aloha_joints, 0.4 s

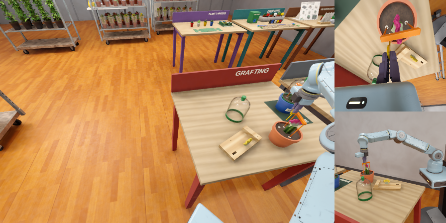R joints 4 57 30 41 -62 101 -135, 748 56 215, 6 -8 -100, -87 -50 -1, 3. Torso joints 541. Base. Camera 2 236 680, 54 44 -72, 63 -77 0
[0.061, 0.998, 0.530, 0.719, -1.079, 1.766, -2.354, 0.04, 0.541, 0.000, 0.000, 0.000]

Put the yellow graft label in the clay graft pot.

[0.092, 1.050, 0.592, 0.786, -1.110, 1.681, -2.273, 0.00, 0.542, 0.000, 0.000, 0.000]
